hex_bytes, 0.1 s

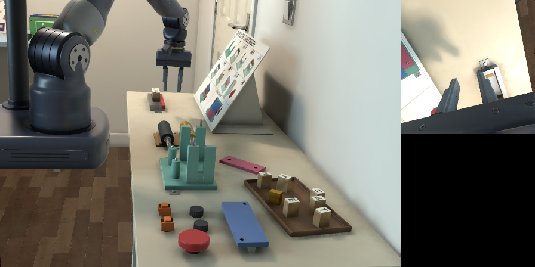R -65 399 1651, 0 100 1, -100 0 -5, 34. Base. Camera 490, 2 32 95, 100 -7 0

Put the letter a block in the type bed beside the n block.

91B7778017FE7FD851B0F800800800
